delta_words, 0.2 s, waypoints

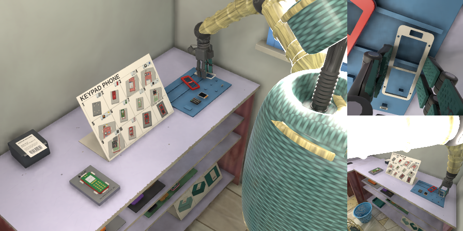R 174 1223 1773, 10 99 -8, 61 1 79, 46. Camera 1264, 1 65 76, 100 -1 0

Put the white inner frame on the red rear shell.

R left 5 up 22 near 15 tipaway 0 close 10
